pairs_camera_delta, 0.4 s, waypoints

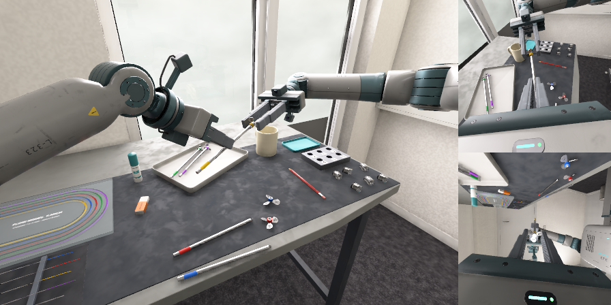R 63 -75 595, -64 53 -55, 73 19 -66, 35. L -8 -24 530, 56 26 79, 75 25 -61, 7. Camera 409, -3 -89 -46

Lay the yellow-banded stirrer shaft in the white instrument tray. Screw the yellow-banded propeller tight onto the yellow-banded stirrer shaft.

R: rotation rx=-39.6 ry=+33.0 rz=-34.7 grip=-6 | L: position x=-1 y=-1 z=+0 rotation rx=+0.3 ry=+0.1 rz=-0.1 grip=-7
